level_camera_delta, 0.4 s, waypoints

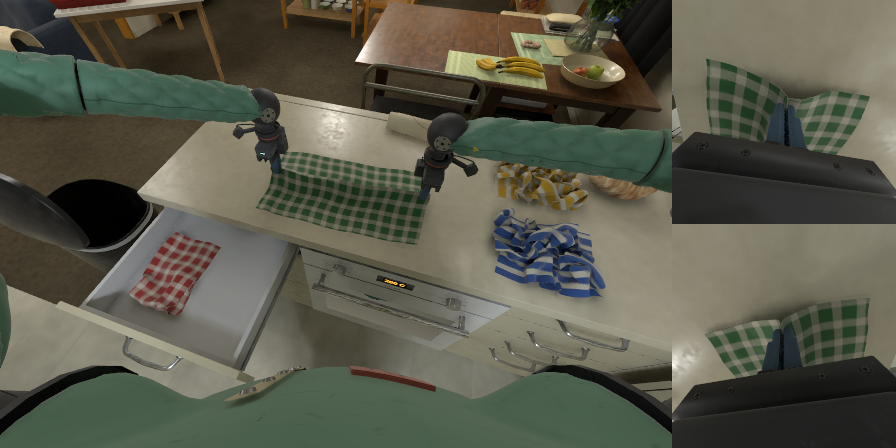R 254 604 524, 1 100 0, -25 0 -97, 3. L -184 606 631, 0 100 -1, 25 1 97, 3. Base. Head 0 55. Camera 1577, 0 82 57, 100 0 0

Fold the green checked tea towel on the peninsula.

R505457475500500500502 L505456475500500500499 B500500500
